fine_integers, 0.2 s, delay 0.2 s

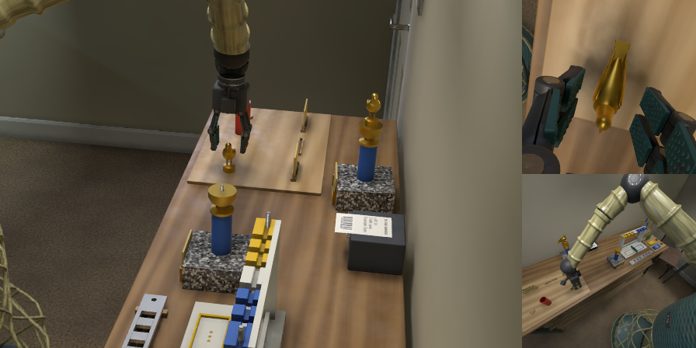R 717 5 80, -1 0 -100, 90 -45 -1, 58. Camera 192 -1682 940, 30 83 -47, 95 -32 4
71742,486,7951,-26686,-16534,114,5762

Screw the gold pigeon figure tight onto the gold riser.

71675,458,4662,-26693,-16533,75,5763
